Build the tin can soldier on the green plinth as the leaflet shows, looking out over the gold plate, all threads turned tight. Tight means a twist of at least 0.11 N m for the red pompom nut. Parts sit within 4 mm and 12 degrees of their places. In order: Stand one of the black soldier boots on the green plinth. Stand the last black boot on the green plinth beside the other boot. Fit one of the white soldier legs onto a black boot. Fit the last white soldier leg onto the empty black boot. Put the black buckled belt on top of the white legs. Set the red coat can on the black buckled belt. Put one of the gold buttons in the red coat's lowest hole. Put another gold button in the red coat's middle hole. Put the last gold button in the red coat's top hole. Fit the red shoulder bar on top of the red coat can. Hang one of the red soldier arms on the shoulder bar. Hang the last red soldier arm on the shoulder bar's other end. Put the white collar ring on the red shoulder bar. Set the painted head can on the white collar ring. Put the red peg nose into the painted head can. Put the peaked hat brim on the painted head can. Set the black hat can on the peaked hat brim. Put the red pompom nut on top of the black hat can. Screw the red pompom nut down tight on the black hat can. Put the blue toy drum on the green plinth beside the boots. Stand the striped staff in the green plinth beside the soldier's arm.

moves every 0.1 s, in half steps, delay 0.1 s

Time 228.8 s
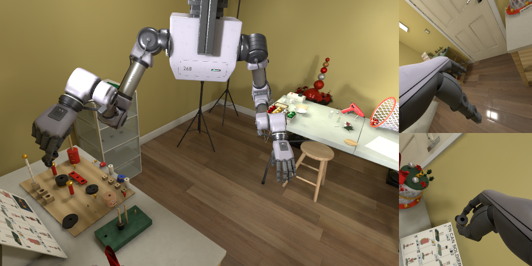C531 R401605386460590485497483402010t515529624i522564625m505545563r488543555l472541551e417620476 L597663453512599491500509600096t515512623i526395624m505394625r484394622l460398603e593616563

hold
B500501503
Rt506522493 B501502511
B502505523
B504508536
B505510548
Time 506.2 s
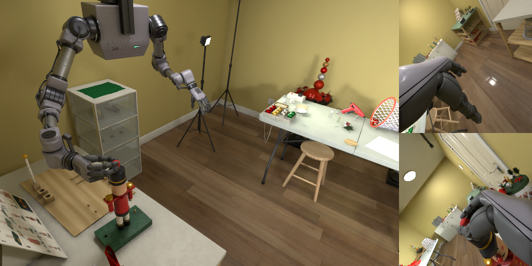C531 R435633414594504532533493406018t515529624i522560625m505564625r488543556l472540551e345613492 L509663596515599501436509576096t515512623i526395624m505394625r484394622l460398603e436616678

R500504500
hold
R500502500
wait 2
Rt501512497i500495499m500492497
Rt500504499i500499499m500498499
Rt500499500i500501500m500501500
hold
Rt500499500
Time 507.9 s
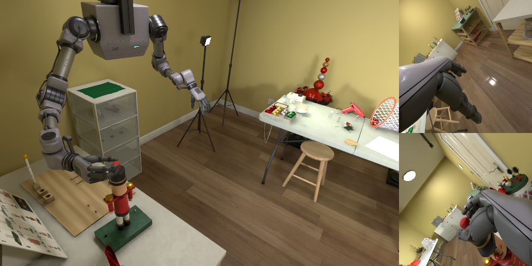C531 R434634414594505532533493406039t515520624i523575625m505574625r489541561l473539555e346613492 L509663596515599501436509576096t515512623i526395624m505394625r484394622l460398603e436616678

R496500498l500499503
R478500491r500500502
R462498487498498502500
R457494483492492512500
R463488481485486526500
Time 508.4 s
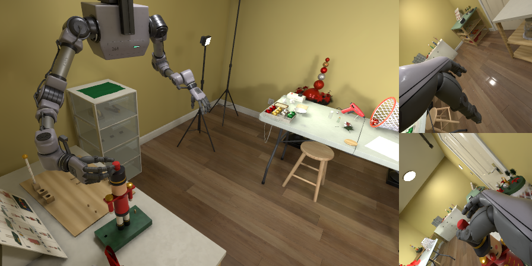C531 R429634412594506534534492406039t515520624i523574625m505574625r489540566l473538559e343610489 L509663596515599501436509576096t515512623i526395624m505394625r484394622l460398603e436616678

R483480483479478535500
R504474488477474543500
R518470493472472549500
R520468495470470551500
R522468495472470551500
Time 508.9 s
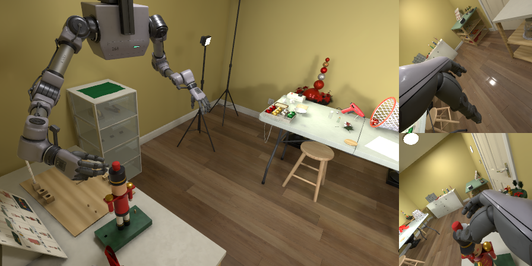C531 R427630410577543546555490417039t515520624i523574625m505574625r489540566l473538559e346604483 L509663596515599501436509576096t515512623i526395624m505394625r484394622l460398603e436616678

R526468495470470551500
R530470499470470551500
R530472501470470553500
R530476501470470553500
R532478503470468553500
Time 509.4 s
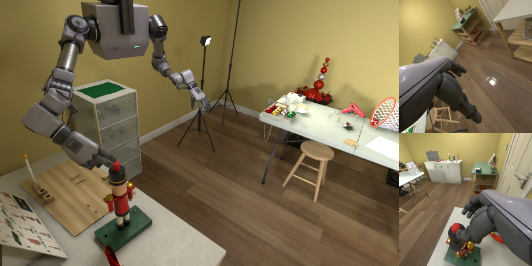C531 R432622409528586543579505439039t515520624i523574625m505574625r489540566l473538559e373595476 L509663596515599501436509576096t515512623i526395624m505394625r484394622l460398603e435616678

R532484505470468551500
R532488507470470551500
R528498509474472545500
R522508509479476537500
R512520506487486524500
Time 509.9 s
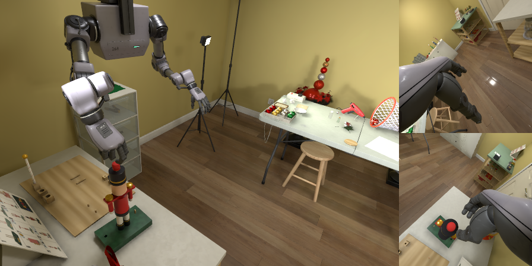C531 R438619409481596522586527456039t515520624i523574625m505574625r489540566l473538559e394587478 L509663596515599501436509576096t515512623i526395624m505394625r484394622l460398603e435616678

R504524506494494512500
R500516504
R500508502
hold
hold
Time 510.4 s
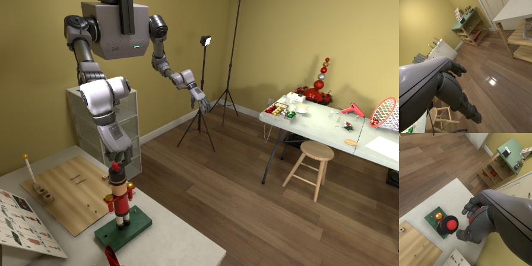C531 R438623410469594514585534459039t515520624i523574625m505574625r489540566l473538559e399587481 L509663596515599501436509576096t515512623i526395624m505394625r484394622l460398603e436616678

R500502500
R498512506500498500500
R496526512
R493536518
R491538518
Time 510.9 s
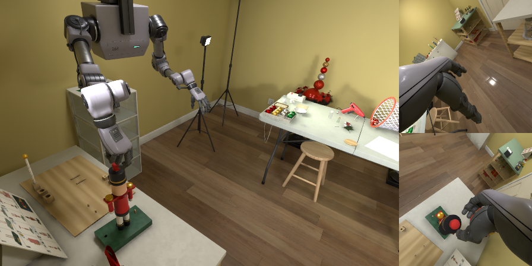C531 R438628412469594514585534460039t515520624i523574625m505574625r489540566l473538559e397592483 L509663596515599501436509576096t515512623i526395624m505394625r484394622l460398603e436616678

R494532514
R496524510
R498512504
hold
R500500500
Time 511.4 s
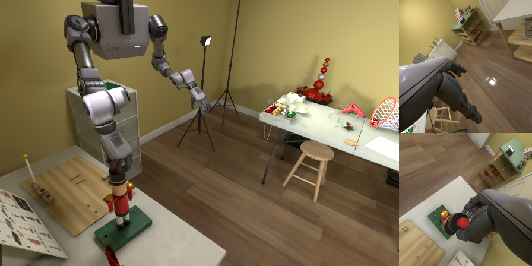C531 R436633415469594514585534460039t515520624i523574625m505574625r489540566l473538559e395597485 L509663596515599501436509576096t515512623i526395624m505394625r484394622l460398603e436616678

Rt500503500i500498500m500497500
Rt500505500i500496500m500495500
Rm500495500
Rt500504500i500497500m500495500
Rt500504500i500497500m500495500
Rt500504500i500497500m500495500
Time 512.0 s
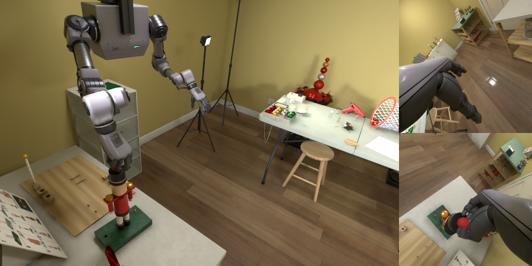C531 R436633415469594514585534460029t515525624i523570625m505568625r489540566l473538559e395597485 L509663596515599501436509576096t515512623i526395624m505394625r484394622l460398603e436616678

Rt500504500i500497500m500495500
Rt500499500i500497501m500500499
Ri500497501m500501500
Ri500495500
Ri499493500
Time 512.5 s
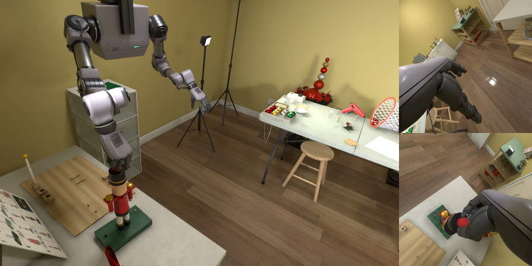C531 R437633415469594514585534460024t515526625i522564626m505566626r489540566l473538559e395597485 L509663596515599501436509576096t515512623i526395624m505394625r484394622l460398603e436616678

Rt500502499i500498499m500499499
Rt501509499i500497499m500496499r500500499
Rt501513497i500496498m500495498r500500497l500500497
hold
Rt501511497i499493498m500495498r500500497
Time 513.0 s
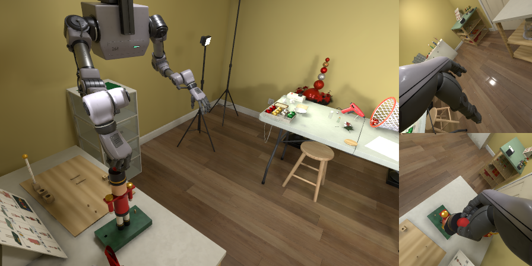C531 R437633415469594514585534460021t515528624i522563626m505564625r489540564l473538557e395597485 L509663596515599501436509576096t515512623i526395624m505394625r484394622l460398603e436616678

Rt501511497r500500497l500500498
Rr500500497l500500498
Rr500500497l500500498
Rr500501497l500501498
R500502500
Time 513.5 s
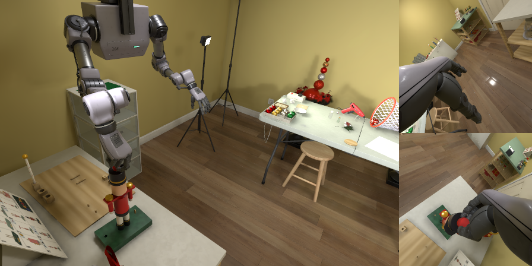C531 R437633415469594514585534460021t515528624i522563626m505564625r489541560l473538554e395597485 L509663596515599501436509576096t515512623i526395624m505394625r484394622l460398603e436616678

R500502498500514500500r500501497l500501498
R498502498500540500500
R496502498500568500500
R496502496502590500500t502512497m500494498r500501499l500501499
R496502496502600500500t502514497i499493498
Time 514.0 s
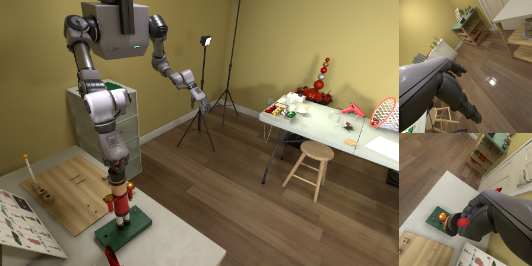C531 R436633414477594525564534431021t514528624i522563625m505564625r488542556l473539552e395599487 L509663596515599501436509576096t515512623i526395624m505394625r484394622l460398603e436616678

R494502496500604502500t502516495i499492497m500493497l500501499
R492502498500608502500t502517495i499491497
R494502500500608500500
R494502502500606500500
R494502502500606502500
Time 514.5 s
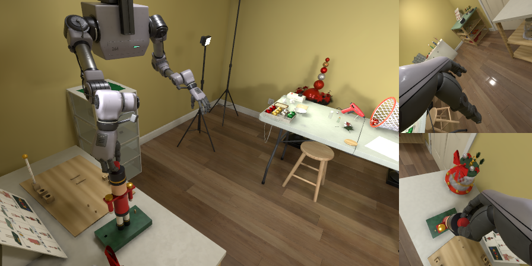C531 R436634414508594533479534409020t514528624i522562625m505564625r488543556l472540551e398600490 L509663596515599501436509576096t515512623i526395624m505394625r484394622l460398603e436616678

R494502504500608502500
R494500506500608500500
R496502506502608500500
R498502506502606500500
R498500508500594500500
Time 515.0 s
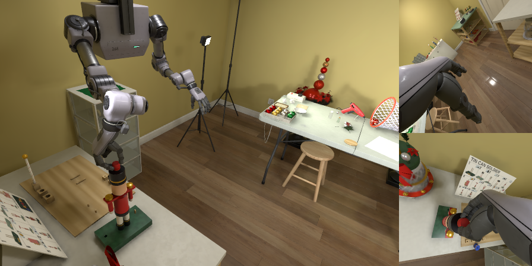C531 R435634414533594508409534479020t514528624i522562625m505564624r488543556l472540551e405592488 L509663596515599501436509576096t515512623i526395624m505394625r484394622l460398603e436616678

R500500506500578500500
R500502504500552500500t503514496i499493498m500494498
R500502502500522500500t503511497i500495498m500495498
hold
Rt502513497i499493498m500494498
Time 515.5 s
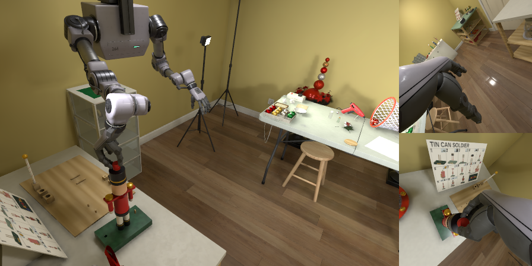C531 R435634415534594494407534516021t515528624i522562625m505564624r488543556l472540551e407587486 L509663596515599501436509576096t515512623i526395624m505394625r484394622l460398603e436616678

Rt501515496
R500500500t501508498i500496499m500497499
Rt500499500i500500499m500500499
Ri500501500m500501500
Rt500499500
Ri500501500m500501500
Rt500499500i500501500m500502500
Rt500495500i501506500m500505500r500500501
Rt500494500i501508500m500507500r500498505l500499504
Rt500496500r500499505l501497505
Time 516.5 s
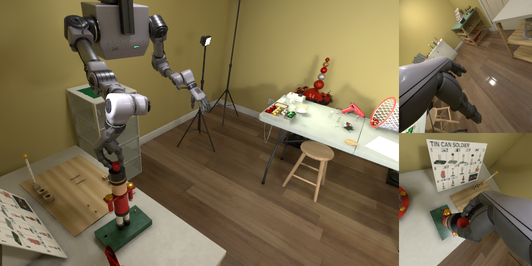C531 R435634415534594494408534516030t515523624i522568625m505569624r488542556l472540551e407587486 L509663596515599501436509576096t515512623i526395624m505394625r484394622l460398603e436616678

Rm500503501r500499505l501498506
Rr500499505l500499505
Ri500501500r500499505
R500498498500486500500
R500494496500462500500l500500501
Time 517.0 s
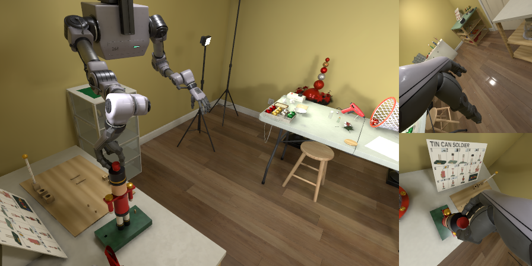C531 R435634414534594495407534515038t515520624i523573625m505573625r489540565l473537559e407588486 L509663596515599501436509576096t515512623i526395624m505394625r484394622l460398603e436616678

R502494494500434500500
R502498494500412500500
R504500494500398500500
R504500496500392500500
R506500496500390500500
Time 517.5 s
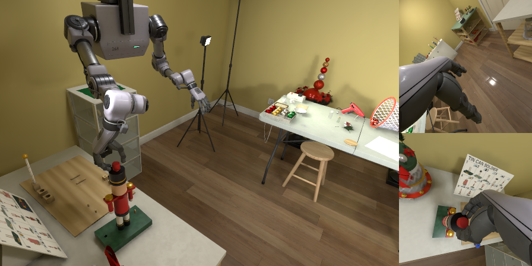C531 R436633414529594519422535448038t515520624i523573625m505573625r489540566l473537559e403595489 L509663596515599501436509576096t515512623i526395624m505394625r484394622l460398603e436616678

R506500498500392500500
R506500498498392500500
R506500500498392500500
R506500502500392500500
R506500502502392500500
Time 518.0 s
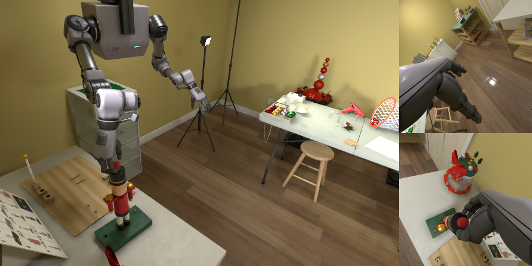C531 R436633414498594534504534406038t515520624i523573625m505573625r489540566l473537559e398600489 L509663596515599501436509576096t515512623i526395624m505394625r484394622l460398603e436616678

R506500502500394498500
R506500504500392498500
R502500506500392500500
R502500508500390500500
R500498508500394500500
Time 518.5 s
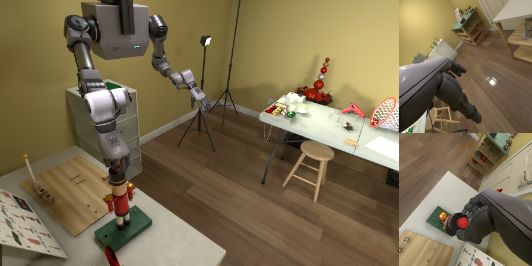C531 R436633415470594516582534454038t515520624i523573625m505573625r489540566l473537559e396596485 L509663596515599501436509576096t515512623i526395624m505394625r484394622l460398603e436616678

R498500506500392500500
R498500506500392500500
R498500506500394500500
R496500506500394500500
R494498504500394500500
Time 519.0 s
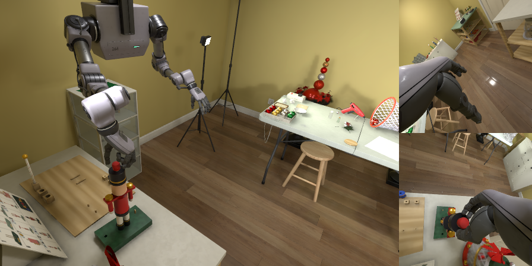C531 R436633415469594486586534537038t515520624i523573625m505573625r489540566l473537559e399588481 L509663596515599501436509576096t515512623i526395624m505394625r484394622l460398603e436616678

R494500504502402500500
R496502502500422500500
R498504502500446500500t500503500i500497500m500496500
R498504502500478500500t500504500i500496500m500495500
Rt500504500i500496500m500495500
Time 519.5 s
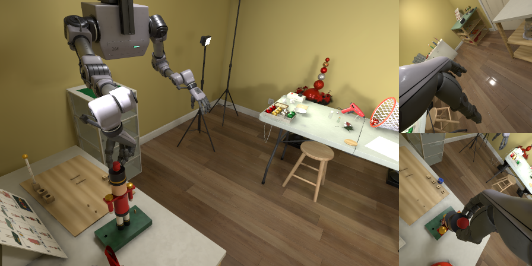C531 R436633415488594468534534588036t515521624i523573625m505572625r489540566l473537559e404578480 L509663597515599501436509576096t515512623i526395624m505394625r484394622l460398603e436616678

Rt500504500i500496500m500495500
Ri500496500m500495500
Rt500503500i500496500m500495500
Rt500504500i500496500m500494500
Rt500499500i500496500m500500499
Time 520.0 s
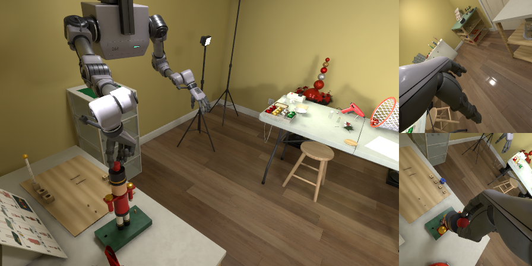C531 R436633415489594468533534588024t515526624i522565625m505564626r489540566l473537559e404579480 L509663596515599501436509576096t515512623i526395624m505394625r484394622l460398603e436616678

Ri500496500
Ri500496500
Rt500506499i500499499m500496499
Rt501512498i500498499m500494499r500500497l500500498
Rt501510498i500499499m500495499
Rt501510498i500497499r500500497l500500497
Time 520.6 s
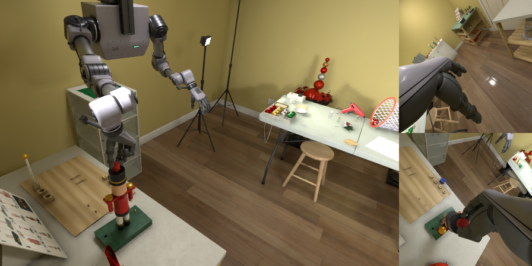C531 R436633415489594468533534588021t515526624i522563625m505563625r489540564l473537558e404579480 L509663596515599501436509576096t515512623i526395624m505394625r484394622l460398603e436616678

Rt501511498i500495499m500494498r500500497
R500502500t501512497m500493497l500500498
R502504498500514500500r500500497l500500498
R502504498500538500500r500501497l500500498
R504502498500566500500t501514496i500495498l500501498
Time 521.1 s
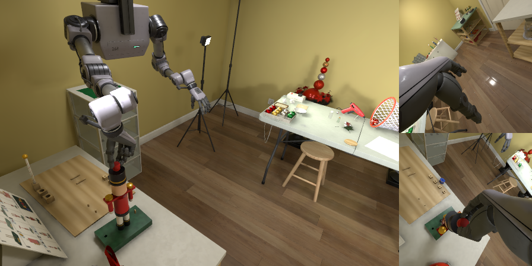C531 R436633415488594468536534587021t515527624i522562625m505563625r489540560l473537555e404578480 L509663596515599501436509576096t515512623i526395624m505394625r484394622l460398603e436616678

R504502498500590500500t501516496i500494498m500492497r500501498l500501498
R506502496500602500500t502517495m500491497r500501498l500501498
R504502494500608500500l500501498
R502504494500608500500r500501499
R500504494500610500500r500501499l500501499
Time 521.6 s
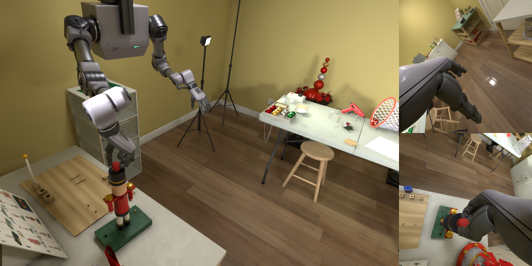C531 R436633415467594491591534524020t515527624i522562625m505563625r488542556l473539552e397591482 L509663596515599501436509576096t515512623i526395624m505394625r484394622l460398603e436616678

R500504494500608500500
R498504494500610500500
R496504494500608502500
R496504494500608502500
R496504496500606500500
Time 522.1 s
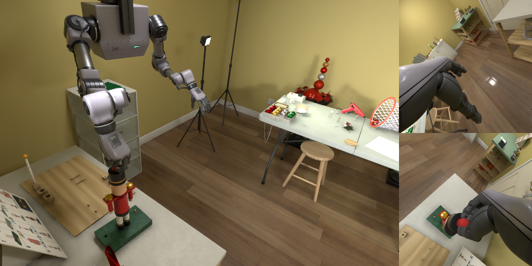C531 R436633414473594521574534442020t515527624i522562625m505563625r488543556l472540551e395598486 L509663596515599501436509576096t515512623i526395624m505394625r484394622l460398603e436616678

R494504498500606500500
R494502500502606502500
R494504500502610502500
R494504502500608502500
R492504504500610502500
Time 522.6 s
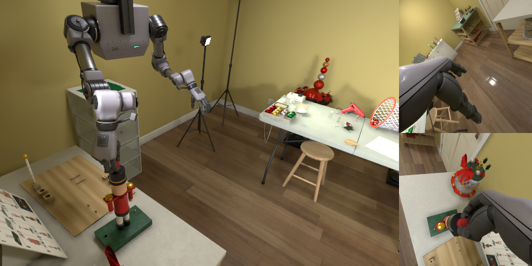C531 R436633414504594534490534407020t515527624i522562625m505563625r488543556l472540551e398600490 L509663596515599501436509576096t515512623i526395624m505394625r484394622l460398603e436616678

R494504506502608500500
R496502506502608500500
R496502508502610502500
R498502510502606502500
R500502508502596500500
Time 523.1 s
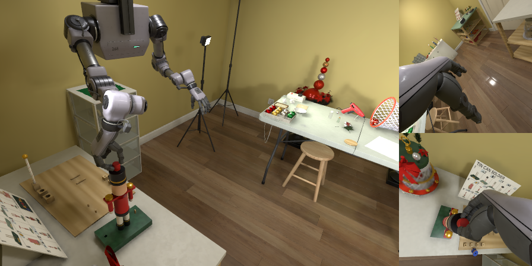C531 R435634414532594511411534469020t515527624i522562625m505563625r488543556l472540551e405592488 L509663596515599501436509576096t515512623i526395624m505394625r484394622l460398603e436616678

R500502506500580500500t501516496m500490496
R500502506500554500500
hold
hold
R500502500500500500500
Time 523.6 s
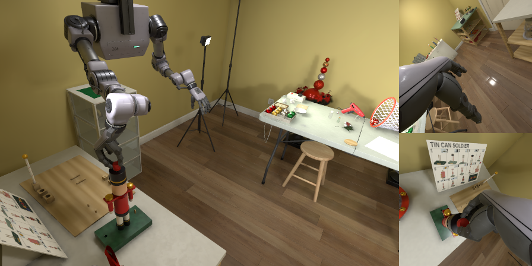C531 R435634414533594494407534516020t515527624i522562625m505563625r488543556l472540551e407587486 L509663596515599501436509576096t515512623i526395624m505394625r484394622l460398603e436616678

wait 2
Rt501508498i500497499m500495498
Rt501500500i500499500m500499500
Rt500499500i500501500m500501500
hold
Rt499500500i500502500m500502500
Rt500499500m500502500
Rt500495500i501506500m500506500
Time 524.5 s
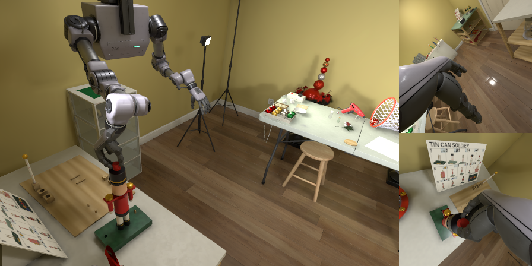C531 R435634414533594494407534516025t515524624i522564625m505565625r488543556l472540551e407587486 L509663596515599501436509576096t515512623i526395624m505394625r484394622l460398603e436616678

Rt500494500i501508500m500508500r500498505l500499504
Rt500496500i501507500r500497506l501498505
Rt500499500r500497507l501498506
Rt500501500i500502500r500499505l500499504
Rr500500504l500500503
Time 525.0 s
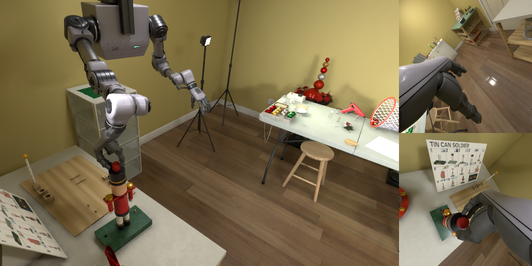C531 R435634414533594494407534516038t515520624i523572625m505573625r489540563l473537557e407587486 L509663596515599501436509576096t515512623i526395624m505394625r484394622l460398603e436616678

R500498498500486498500
R500494496500462498500l500500501
R500494496500434500500
R502498494500412502500
R504500494500398500500
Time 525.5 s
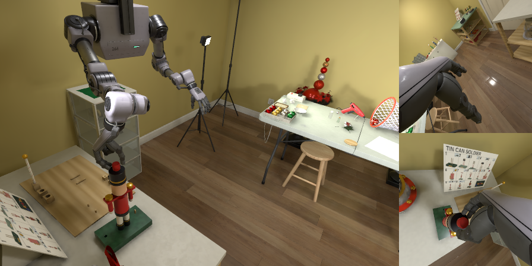C531 R435633414534594507408534482038t515520624i523573625m505573625r489540566l473537559e405592488 L509663596515599501436509576096t515512623i526395624m505394625r484394622l460398603e436616678

R506500496500392500500
R506500496500392500500
R506500496500394500500
R506500498500392500500
R506502500500392500500
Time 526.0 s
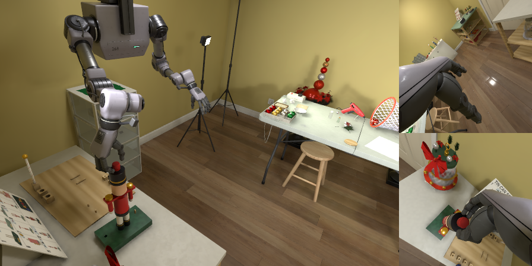C531 R436633414515594531457534417038t515520624i523573625m505573625r489540566l473537559e401598490 L509663596515599501436509576096t515512623i526395624m505394625r484394622l460398603e436616678

R506500502500392498500
R506500504500392498500
R506500504500390500500
R506500504500392500500
R502498504500394498500
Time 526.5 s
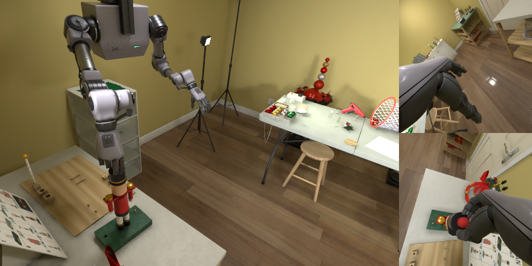C531 R437633415478594527558535426038t515520624i523573625m505573625r489540566l473537559e396598487 L509663596515599501436509576096t515512623i526395624m505394625r484394622l460398603e436616678

R500500506500394498500
R502500508500390500500
R500500508500392500500
R498498506500394500500
R496500506500392500500
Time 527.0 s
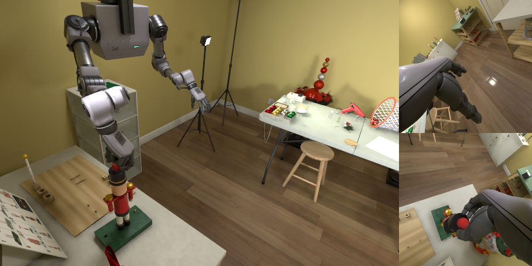C531 R436633415466594496593534509038t515520624i523573625m505573625r489540566l473537559e398590482 L509663596515599501436509576096t515512623i526395624m505394625r484394622l460398603e436616678

R496500506500394500500
R494500504500392500500
R494500502500404500500
R496502502500422500500
R498504502500448500500t500504500i500498500m500497500
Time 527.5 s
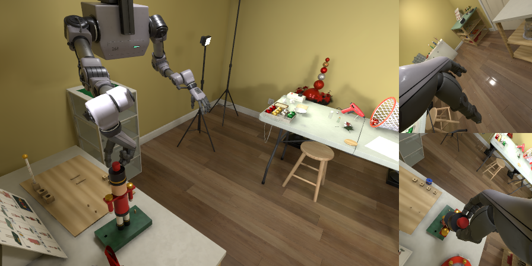C531 R436633415483594470547534581038t515520624i523573625m505573625r489540566l473537559e403579480 L509663596515599501436509576096t515512623i526395624m505394625r484394622l460398603e436616678

R498502502500476500500t500505500i500496500m500495500
Rt500505500
Rt500504500i500496500m500495500
Rt500504500i500496500m500495500
Rt500504500i500496500m500495500
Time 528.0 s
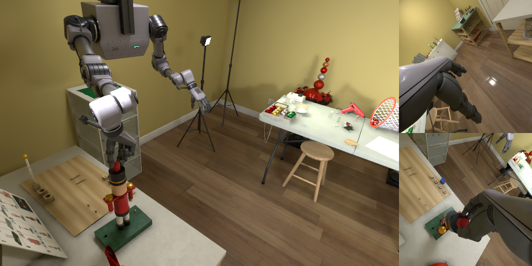C531 R435633415489594468532534588027t515526624i522569625m505567625r489540566l473537559e404578480 L509663596515599501436509576096t515512623i526395624m505394625r484394622l460398603e436616678

Rt500499500i500496500m500495500
Rt500499500i500496500m500501500
Ri500496501
Ri500496501
Rt500506499i500499499m500497499
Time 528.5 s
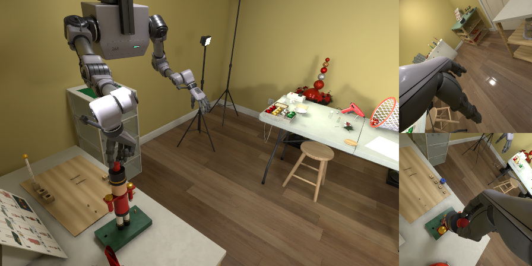C531 R436633415489594468532534588024t515525625i522563626m505565625r489540566l473537559e404578480 L509663596515599501436509576096t515512623i526395624m505394625r484394622l460398603e436616678

Rt501514497i500496498m500493498r500500498l500500498
Rt501516496i500495498m500493498r500500497
Rt502516495i499493497m500492497r500500497l500500497
Rt502518495i499491497m500491497r500500497
R500502498t502519494m500490496r500500497l500500498
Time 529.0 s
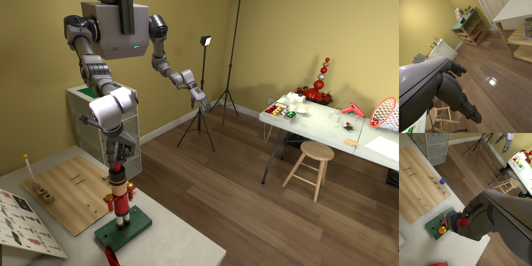C531 R435633416489594468533534588020t515528624i522563625m505564625r489540563l473538556e404578480 L509663596515599501436509576096t515512623i526395624m505394625r484394622l460398603e436616678

R502504498500508500500r500500497l500500498
R502504500500524500500r500501497l500500498
R502504500500540500500t502521493i499491497m500490496r500501497l500501498
R502504500500552500500t503524492i499489496m500488495l500501498
R504504498500560500500t503526491i499488496m500487495r500501498l500501498
